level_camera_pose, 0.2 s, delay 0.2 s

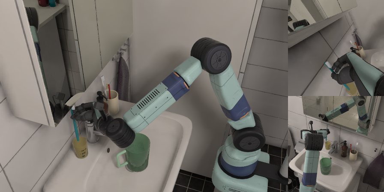R -249 779 829, -92 36 17, 17 -1 98, 5, tips 15 36 124, 24 57 125, 6 55 125, -10 43 56, -22 42 51. Camera 1015, 0 64 77, 100 0 0
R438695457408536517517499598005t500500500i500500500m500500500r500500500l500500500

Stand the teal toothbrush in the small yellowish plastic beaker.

R434697458408536516516498599000t501515495i499494497m499491496l501500500
